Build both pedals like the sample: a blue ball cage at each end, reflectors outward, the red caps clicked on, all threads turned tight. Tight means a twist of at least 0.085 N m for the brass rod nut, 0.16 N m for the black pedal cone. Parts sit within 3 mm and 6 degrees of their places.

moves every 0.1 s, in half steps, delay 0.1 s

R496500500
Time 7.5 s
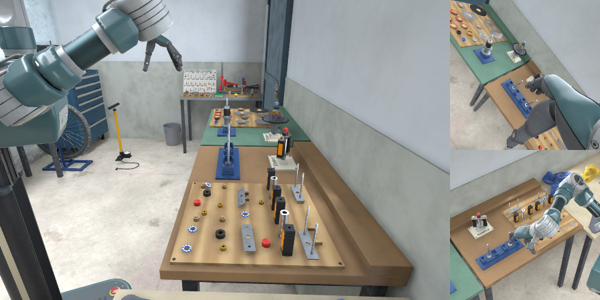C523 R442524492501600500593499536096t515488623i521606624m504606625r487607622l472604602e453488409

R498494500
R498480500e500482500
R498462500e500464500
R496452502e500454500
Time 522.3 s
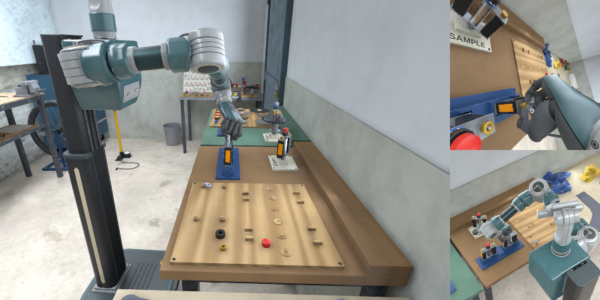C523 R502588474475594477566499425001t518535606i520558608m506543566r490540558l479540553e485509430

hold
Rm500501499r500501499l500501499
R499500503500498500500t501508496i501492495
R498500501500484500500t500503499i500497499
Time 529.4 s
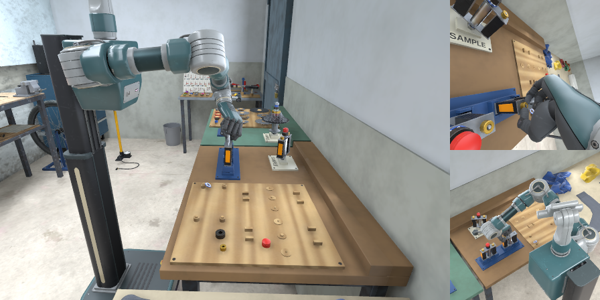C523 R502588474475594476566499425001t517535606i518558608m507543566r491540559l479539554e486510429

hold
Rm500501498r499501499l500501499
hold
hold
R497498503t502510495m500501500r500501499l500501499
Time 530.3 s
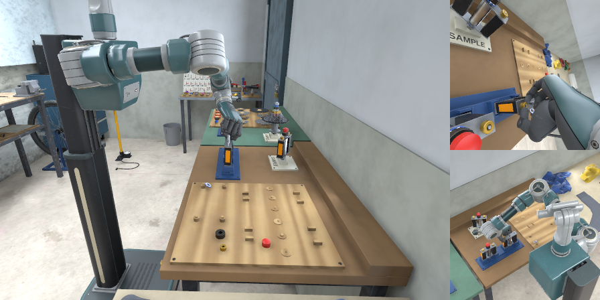C523 R502588474475594476566499425002t517535606i518558608m507545563r490542556l478542551e486510430

R499498503500464500500t499500500i500499500
R499498503500430500500t500499500i500501500e495470480
R498498501500402500500t500498500i500502500
R498498501500388500500t500498500i500502499
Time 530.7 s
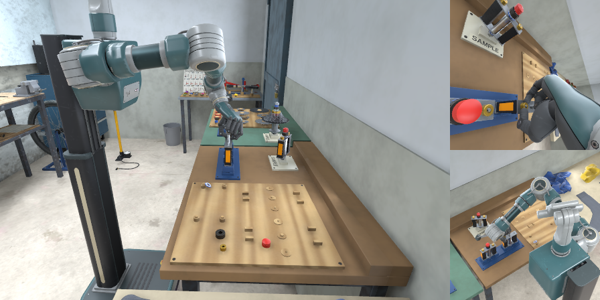C523 R503587474484594469588499453004t517534606i518560609m507545563r490542556l478542551e485507428

R497500499500386500500t500498500i500502499e486486416
R498500501502386499500
R498500501503384501500
R498498501502384499500i500501500m500499505r500500503l500498504e459474391
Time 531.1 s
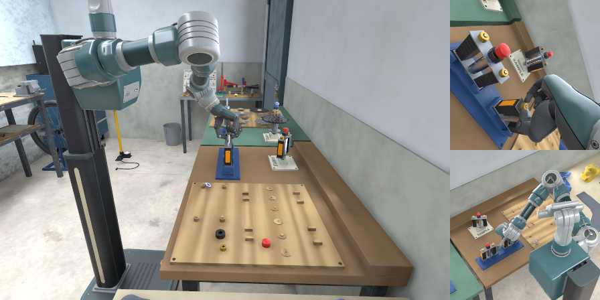C523 R503588474511594467595500532007t517532606i518562608m507545563r490542556l478542551e482502412

R498498501502392499500m500499506r500499504l500499503
R496500502502430499500m500500506l501497504
R499500503m500500506r500499506l501498503
Rm500499505l501499503
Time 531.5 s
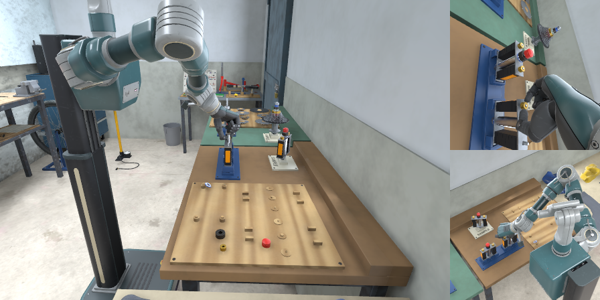C523 R503587474529594480558500581007t517532606i518563608m507544569r490541560l478539555e475498395

Rr500500504
Rr500500502l500500502
Rl500500502
R497500499m500500501r500500501
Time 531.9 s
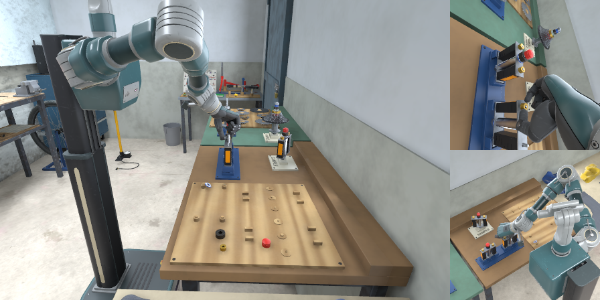C523 R504588474528594480558500581007t517532606i518563608m507543573r490541565l479539558e474498394

hold
hold
hold
R499500503498506501500t500505500i500495500
R499500503498518501500e508500518
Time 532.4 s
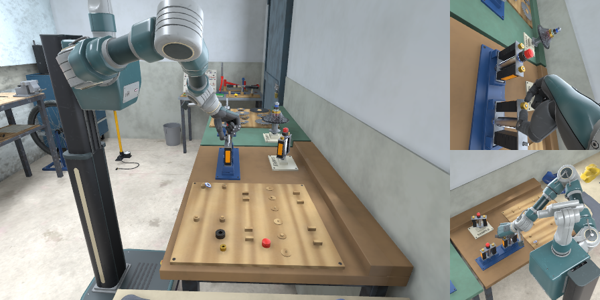C523 R504588474528594480558500581007t517532606i518563608m507543574r490541566l479539559e474498394

R499500503498556501500i500495500
R501500502500596500500t500499499i500498499e538524582
R499502503499618498500t501504497i501495497m500500498r500500498l500500499
R499500503499622498500t502509495i502491495m500500497r500500497l501500497e537564591
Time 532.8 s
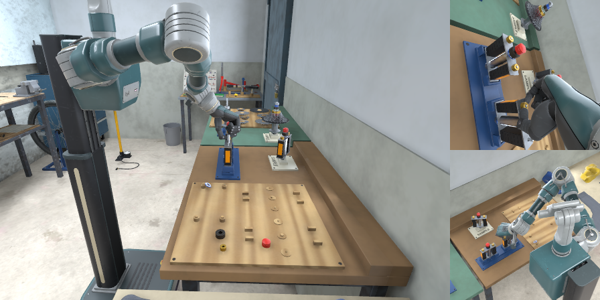C523 R504588473518594471584501554002t517534607i518559608m507543574r490541566l479539559e479500402

R496500502497622499500t502511495i502491495m500500497e529562581
R497498499498622501500t502511495i502490495m500500497r500500497l501501497e520550581
R496500502498622501500m500500497r500500497e512516583
R496500502498616501500m500500497l500501498e505492573
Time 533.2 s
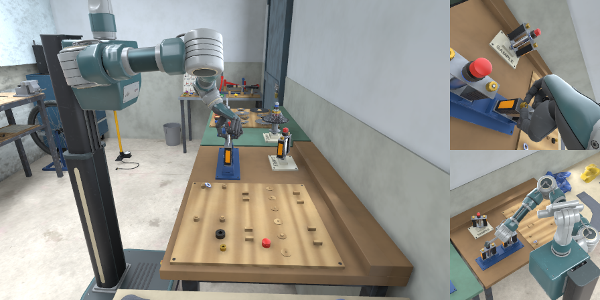C523 R503588473490594467596500471001t518535606i519558607m507543571r490541563l479539556e485511420

R497498503497574499500m500500497r500500497l500500498
R496498502498530501500
Rm500500497r500501497l500501498
R498500501500500500500
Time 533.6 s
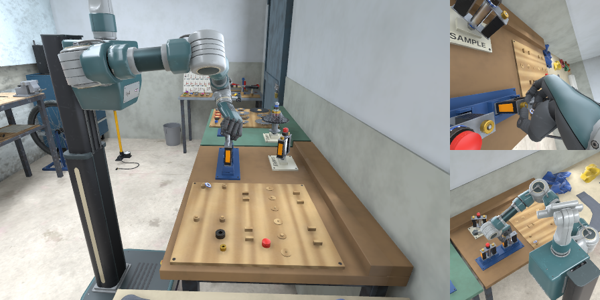C523 R502588474475594476566499425000t518535606i519559608m507543567r490541559l479540553e486510429

hold
Rm500501498r499501498l500501499
R499500503500498500500t501508496i501491495m500501499r500501499
R498500501500484500500t500503499i500497499e498486496
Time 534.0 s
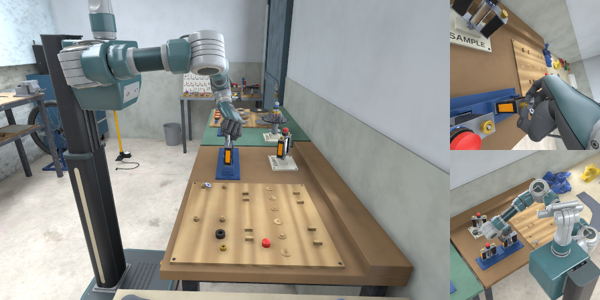C523 R502588474475594476566499425001t518535606i519559608m507544564r490542557l478541552e486510429

R498498501500464500500t500499500i500501500m500499501r500499501l500499501
R498498501500432500500t500499500r500499501
R498500501500404500500t500498501i500502500e492464459
R498500501500388500500t500497501i500502499
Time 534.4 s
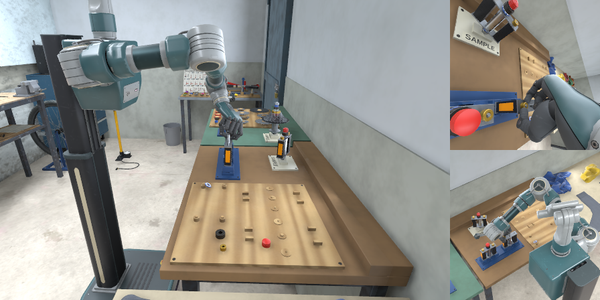C523 R502588474481594470583499445003t518534606i518560608m507543564r490541557l478541552e485506428

R497500499501384502500i500502500e486500403
R498500501501384502500t500499499e480520381
R500500500502384499500i500501500m500500503r500500502l501500502
R498498501502384499500m500500505r500499504e458482390
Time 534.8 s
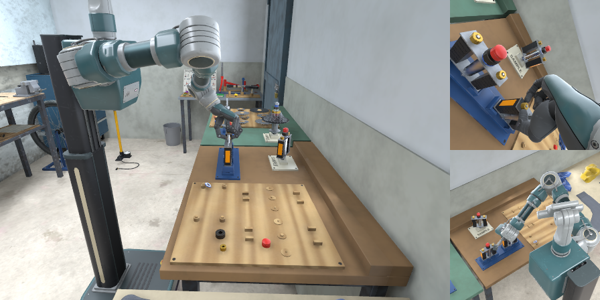C523 R503588473507593465597501522006t518531607i518562608m507543565r490541558l478541552e482504411

R496498502502392499500r500500503
R497498503502430499500m500500503r500500502l500500502
R499498503502472499500m500500503r500500502
Rm500500503r500499503
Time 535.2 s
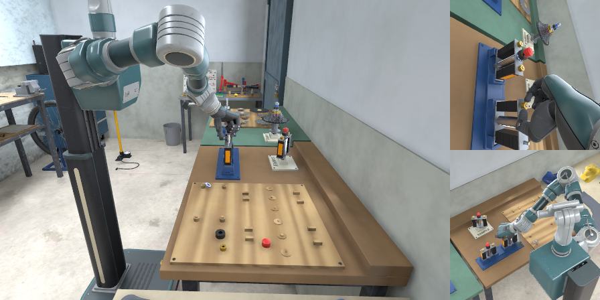C523 R504588474528593478560501580006t518532606i518563608m507543570r490541561l479541554e475501393

Ri499500500m499501503l500500502
Rr500500502
Rt500500501r500500502
R498500501500504500500t500505500i501495500m500500501l501499503
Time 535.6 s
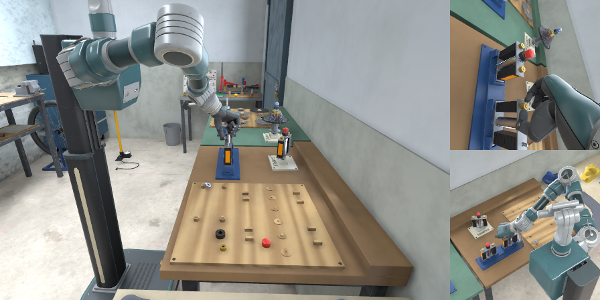C523 R504588474529594479558500582007t518532606i518563608m506544573r490540564l478540557e474501392

R499500503500510500500e503500503
R499500503500536500500i501495500e515508524
R499500503500578500500t500499500i500498499e533520562
R499502503500610500500t500504497i500494496m500500498r499501498l500500498e544528590
